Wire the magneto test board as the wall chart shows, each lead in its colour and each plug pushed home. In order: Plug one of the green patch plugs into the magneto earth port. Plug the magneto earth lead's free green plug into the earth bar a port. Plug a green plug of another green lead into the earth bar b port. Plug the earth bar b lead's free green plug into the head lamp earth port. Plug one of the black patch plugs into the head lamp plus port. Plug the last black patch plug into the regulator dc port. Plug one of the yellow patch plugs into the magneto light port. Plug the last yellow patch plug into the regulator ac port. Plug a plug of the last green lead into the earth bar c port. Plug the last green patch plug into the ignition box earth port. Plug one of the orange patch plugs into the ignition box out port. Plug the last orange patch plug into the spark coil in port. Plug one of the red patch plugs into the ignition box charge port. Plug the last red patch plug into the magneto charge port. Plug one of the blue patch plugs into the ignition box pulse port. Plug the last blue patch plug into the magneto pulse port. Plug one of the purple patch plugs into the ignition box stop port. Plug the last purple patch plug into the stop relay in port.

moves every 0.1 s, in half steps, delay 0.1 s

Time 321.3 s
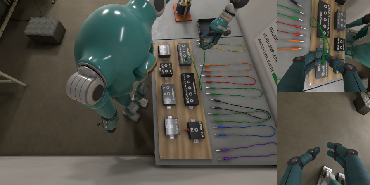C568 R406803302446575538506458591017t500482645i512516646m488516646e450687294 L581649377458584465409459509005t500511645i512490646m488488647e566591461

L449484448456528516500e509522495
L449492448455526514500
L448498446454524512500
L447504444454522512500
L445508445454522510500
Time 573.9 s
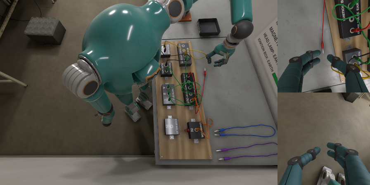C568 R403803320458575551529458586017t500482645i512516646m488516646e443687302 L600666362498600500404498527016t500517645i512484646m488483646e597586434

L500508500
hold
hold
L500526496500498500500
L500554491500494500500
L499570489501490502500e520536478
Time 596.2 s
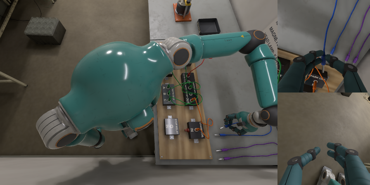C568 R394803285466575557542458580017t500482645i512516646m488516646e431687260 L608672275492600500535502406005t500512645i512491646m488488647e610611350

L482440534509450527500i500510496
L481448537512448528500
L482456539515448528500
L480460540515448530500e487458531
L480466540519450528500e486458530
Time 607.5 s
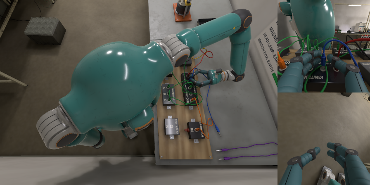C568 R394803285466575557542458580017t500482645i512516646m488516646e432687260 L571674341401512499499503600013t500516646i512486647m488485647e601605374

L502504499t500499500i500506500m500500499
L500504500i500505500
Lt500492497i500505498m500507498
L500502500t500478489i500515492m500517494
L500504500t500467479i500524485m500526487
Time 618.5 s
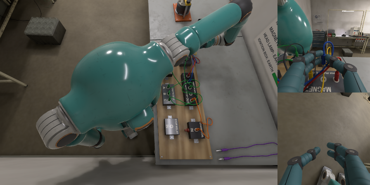C568 R394803285466575557542458580017t500482645i512516646m488516646e431687260 L570666400400503498498503600005t500511645i512491646m488488647e598599380

hold
hold
L512508492498502501500
L521516485
L517524489497500499500
L507528496
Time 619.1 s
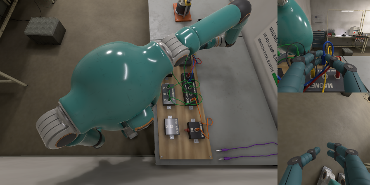C568 R394803285466575557542458580017t500482645i512516646m488516646e431687260 L573668398400503499499504600005t500511645i512490646m488488647e598603380

L501520506503500501500
L500510513509500500500
L500504518516500501500
L500502518521500501500
L503500519522500500500
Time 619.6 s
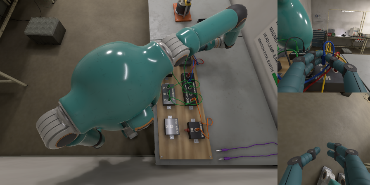C568 R394803285466575557542458580017t500482645i512516646m488516646e431687260 L574672400400502499499497600005t500511645i512490646m488488647e598607380

L506500517522498500500
L509502518521498501500
L510502520516500501500
L507500519509500500500
L505500515504500500500
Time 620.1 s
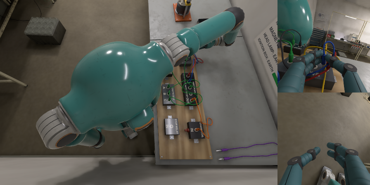C568 R394803285466575557542458580017t500482645i512516646m488516646e431687260 L576672405400503499498479598005t500511645i512491646m488488647e597610381

L501498502496500500500
L494494488485502501500
L487490480475502499500
L483490475470500499500
L480492474472500498500
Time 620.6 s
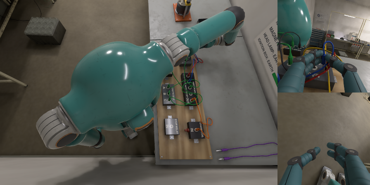C568 R394803285466575557542458580017t500482645i512516646m488516646e431687260 L575671404400503499499488599005t500511645i512491646m488488647e598608381

L482496478477500498500
L489498488487500500500
hold
hold
L504502500
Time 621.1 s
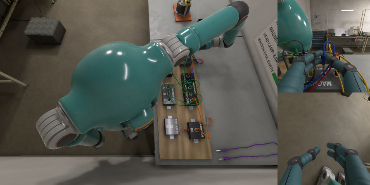C568 R394803285466575557542458580017t500482645i512516646m488516646e431687260 L571670400400503499499505600005t500511645i512491646m488488647e598603380

L507504501
L505508502
L500508500
L496508500
L496510500
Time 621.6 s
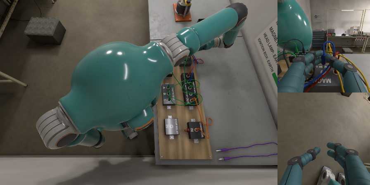C568 R394803285466575557542458580017t500482645i512516646m488516646e431687260 L572671400400503499499505600005t500511645i512491646m488488647e598605380

L498510501
L503510501
L503510501
L502512499
hold
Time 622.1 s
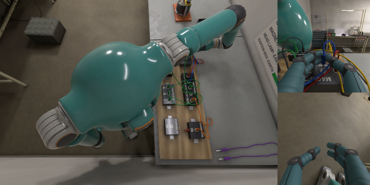C568 R394803285466575557542458580017t500482645i512516646m488516646e431687260 L572673400400502499499504600005t500511645i512491646m488488647e598608381

hold
hold
Lt500488495i500509496m500510496
Lt500491496i500507497m500508497
Lt500494497i500504498m500505498
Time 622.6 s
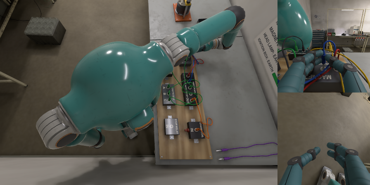C568 R394803285466575557542458580017t500482645i512516646m488516646e431687260 L572674400400503499499505600004t500511645i512491646m488489647e598608381

Lt500500499i500499499m500500499
Lt500504500i500495500m500497500
Lt500505501i500495501m500496500
Li500496501
L498500501t500504501
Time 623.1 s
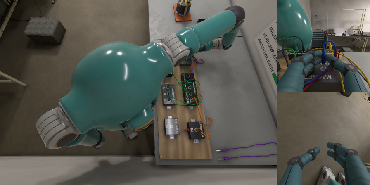C568 R394803285466575557542458580017t500482645i512516646m488516646e431687260 L572674400400503499499505600010t500514645i512487646m488486647e598608381

L493498499499500498500
L490498498498498496500
Lm500501500
hold
L498500501
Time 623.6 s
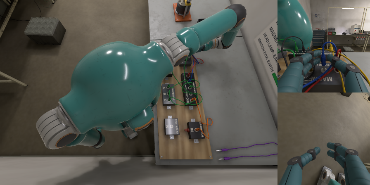C568 R394803285466575557542458580017t500482645i512516646m488516646e431687260 L571674400400504498498505600015t500517646i512485647m488485647e598606381

Lt500495500i500505500m500505500
Lt500494500m500505500
Lt500494500i500506500m500505500
Lt500500499i500506500m500501500
Lt500494498i500504498m500505498
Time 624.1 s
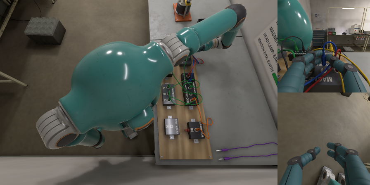C568 R394803285466575557542458580017t500482645i512516646m488516646e431687260 L571674400400504498498505600008t500514646i512489648m488487648e598606381

Lt500485493i500511495m500512495
Lt500477489i500516492m500518492
Lt500475487i500518491m500520491
hold
hold
hold
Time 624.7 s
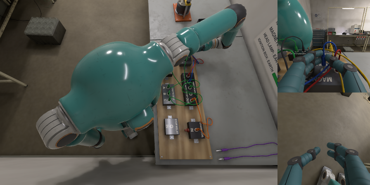C568 R394803285466575557542458580017t500482645i512516646m488516646e431687260 L571674400400504498498505600005t500511645i512490647m488489647e598606381

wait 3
L500500500498500501500t500473484i500522489m500523489
L501500502496500502500t500472483i500522488m500524488
L501502502
hold
L500502500
L502504499
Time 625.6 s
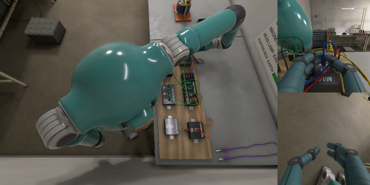C568 R394803285466575557542458580017t500482645i512516646m488516646e431687260 L571674400400503498498507600004t500511645i512490647m488489647e597607381

hold
L500504500
L499506498
hold
L501506497
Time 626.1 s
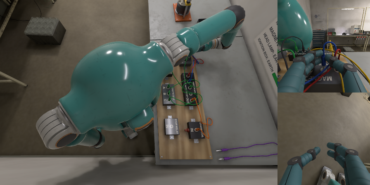C568 R394803285466575557542458580017t500482645i512516646m488516646e431687260 L571675400400503498498507600004t500511645i512490647m488489647e597608381

hold
L501508497
hold
hold
L502508499t500471483i500523488m500525488
L502510499
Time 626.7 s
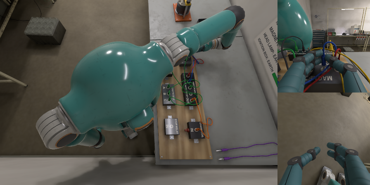C568 R394803285466575557542458580017t500482645i512516646m488516646e431687260 L571675400400503498498506600004t500511645i512490647m488489647e597608381

L501510497
L501512497t500470482i500524487m500525487
hold
L501508497
L501508497
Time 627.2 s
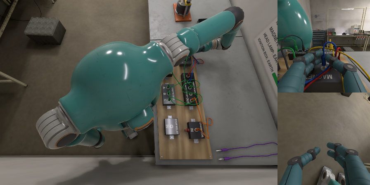C568 R394803285466575557542458580017t500482645i512516646m488516646e431687260 L571676400400503498498506600004t500511645i512490647m488489647e597609381

L503510496
hold
hold
L501504497t500468479i500526486m500527485
L501502497t500467478i500527485m500528484
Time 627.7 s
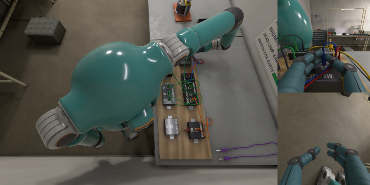C568 R394803285466575557542458580017t500482645i512516646m488516646e431687260 L571676400400503498498506600004t500511645i512490647m488489647e597610381

Lt500475485i500520490m500521489
Lt500491495i500506496m500507496
Lt500503500i500496500m500497499
Lt500505501i500494500m500496500
Lm500496500
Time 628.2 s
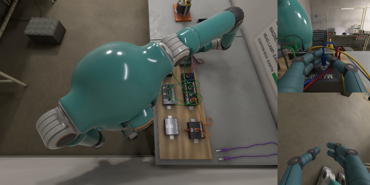C568 R394803285466575557542458580017t500482645i512516646m488516646e431687260 L571676400400503498498507600010t500514645i512487646m488487646e597609381

L500500500501500497500t500503500
L497494504505500488500t500502500i500499500m500499500
L496488506508500480500t500496500i500504500m500504500
L497492504505500484500i500505500m500505500
L500500500t500495500m500505500
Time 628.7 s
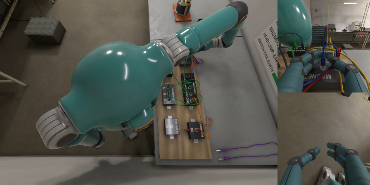C568 R394803285466575557542458580017t500482645i512516646m488516646e431687260 L571675400401514498499503600010t500514646i512487647m488486647e597602381

L501504502t500499500i500505500m500499500
L501504502i500505500
Lt500493497i500504498m500507497
L500502500t500479490i500514493m500518493
L500504500t500468480i500524486m500527487
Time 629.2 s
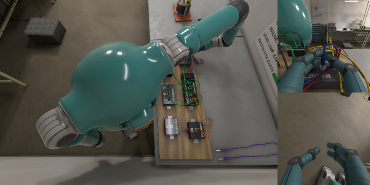C568 R394803285466575557542458580017t500482645i512516646m488516646e431687260 L571676400401514498499503600006t500512645i512490646m488487646e597602381

L500508500t500466477i500527485m500529485
L500512500
L502516499
L499520498
L499524498
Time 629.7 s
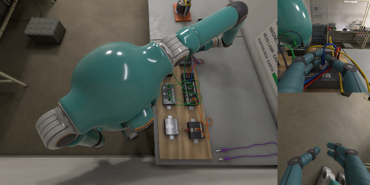C568 R394803285466575557542458580017t500482645i512516646m488516646e431687260 L571677400401513498498503600004t500510644i512490646m488488646e597604381

L499526498
L501526497
L501520497
L501516497
hold
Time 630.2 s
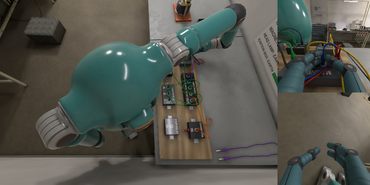C568 R394803285466575557542458580017t500482645i512516646m488516646e431687260 L571679400401513498499503600004t500510644i512490646m488488646e597606381

hold
L501508497t500471482i500524487m500526487
L504500498t500484491i500513493m500515493
L510498497t500501500i500499499m500501499
L519496497t500507501i500494500m500496500
L537484493t500508501i500493500m500496500
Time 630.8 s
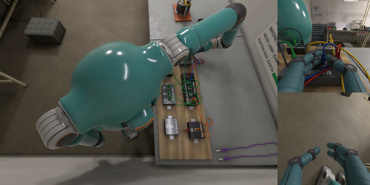C568 R394803285466575557542458580017t500482645i512516646m488516646e431687260 L572679400401514498499503600006t500512644i512489646m488488646e597606381

L545472486497500499500t500508502i500494501
L540464477482504491500t500503501i500498501
L531464468464508482500
L524466459454510476500t500499500i500501500
L522468451449514474500
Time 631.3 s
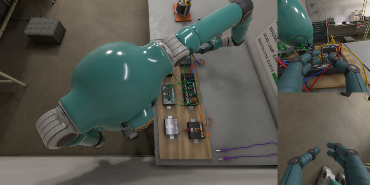C568 R394803285466575557542458580017t500482645i512516646m488516646e431687260 L582671394403523499504521598018t500519646i512483647m488484646e598598379

L519470445449516474500
L518470439451518474500
L517474437453520474500
L516476435453522474500
L515478432456524475500
